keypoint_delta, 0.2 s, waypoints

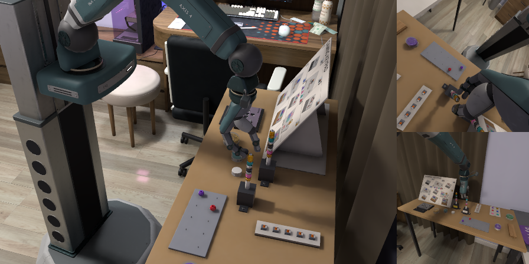R 135 648 831, 55 80 -24, -73 60 32, 24, tips 15 27 124, 24 66 125, 6 66 125. Camera 828, 1 58 81, 100 -1 0

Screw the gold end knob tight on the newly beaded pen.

R494471504498502500504497498t500500500i500500500m500500500
